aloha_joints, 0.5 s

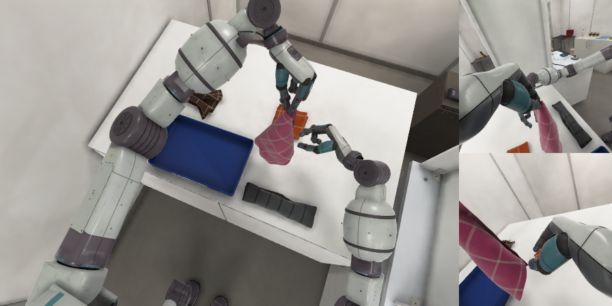R joints 74 35 -30 84 93 -59 24, 850 -121 977, -20 83 -52, 97 24 1, 10, tips 22 37 153, 23 79 155, 9 54 93. L joints 120 14 -60 48 122 -98 -41, 815 -39 1206, -38 -17 -91, 4 98 -20, 0, tips 20 -51 154, 26 -67 156, 9 -56 78. Torso joints 405. Base. Camera 404 -83 1847, 30 20 -93, 45 -89 -4
[2.089, 0.237, -1.050, 0.846, 2.135, -1.713, -0.719, 0.00, 0.020, -0.051, 0.154, 0.026, -0.067, 0.156, 0.009, -0.056, 0.078, 1.300, 0.618, -0.526, 1.469, 1.618, -1.038, 0.422, 0.08, 0.022, 0.037, 0.153, 0.023, 0.079, 0.155, 0.009, 0.054, 0.093, 0.405, 0.000, 0.000, 0.000]

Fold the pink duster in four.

[2.090, 0.237, -1.050, 0.845, 2.136, -1.714, -0.719, 0.00, 0.023, -0.071, 0.146, 0.028, -0.047, 0.148, 0.009, -0.056, 0.078, 1.191, 0.566, -0.454, 1.433, 1.763, -0.957, 0.373, 0.08, 0.022, 0.036, 0.154, 0.023, 0.079, 0.155, 0.009, 0.055, 0.094, 0.405, 0.000, 0.000, 0.000]
